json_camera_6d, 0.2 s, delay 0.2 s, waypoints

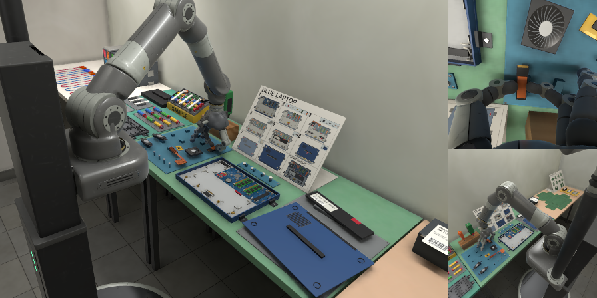R -41 -7 1537, -5 88 48, -70 -37 61, 14, tips 0 -20 158, 30 111 168, 0 17 160, -30 111 168. Base. Camera 737, 5 -88 -47
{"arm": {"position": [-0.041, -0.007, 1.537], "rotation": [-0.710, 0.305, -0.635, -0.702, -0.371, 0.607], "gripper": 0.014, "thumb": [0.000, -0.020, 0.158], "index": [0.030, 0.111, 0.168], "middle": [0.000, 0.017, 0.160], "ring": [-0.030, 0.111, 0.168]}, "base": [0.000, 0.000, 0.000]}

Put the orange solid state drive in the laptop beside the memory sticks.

{"arm": {"position": [-0.040, -0.010, 1.535], "rotation": [-0.711, 0.304, -0.634, -0.702, -0.364, 0.612], "gripper": 0.000, "thumb": [0.000, -0.016, 0.156], "index": [0.030, 0.112, 0.167], "middle": [0.000, 0.011, 0.156], "ring": [-0.030, 0.112, 0.167]}, "base": [0.000, 0.000, 0.000]}
